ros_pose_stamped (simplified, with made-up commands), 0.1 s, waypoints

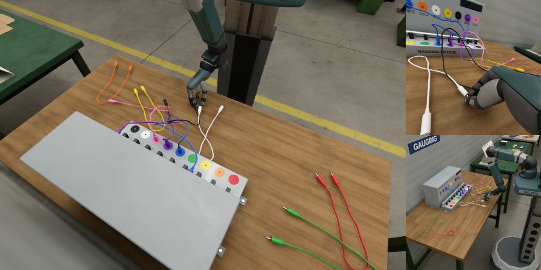R 408 -78 834, 37 30 -88, 64 -77 0, 0, tips 17 37 125, 16 59 126, 7 43 74. Camera 929 135 1447, -51 -20 -83, -35 94 -1
pose: {position: {x: 0.4078, y: -0.0782, z: 0.8345}, orientation: {x: -0.911, y: -0.329, z: -0.233, w: 0.082}}
gripper: {position: 0.0000}
thumb: {thumb_x: 0.0169, thumb_y: 0.0373, thumb_z: 0.1246}
index: {index_x: 0.0161, index_y: 0.0591, index_z: 0.1259}
middle: {middle_x: 0.0066, middle_y: 0.0433, middle_z: 0.0738}

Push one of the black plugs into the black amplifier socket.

pose: {position: {x: 0.4064, y: -0.0744, z: 0.8325}, orientation: {x: -0.902, y: -0.389, z: -0.171, w: 0.074}}
gripper: {position: 0.0009}
thumb: {thumb_x: 0.0156, thumb_y: 0.0393, thumb_z: 0.1242}
index: {index_x: 0.0161, index_y: 0.0561, index_z: 0.1249}
middle: {middle_x: 0.0065, middle_y: 0.0432, middle_z: 0.0730}
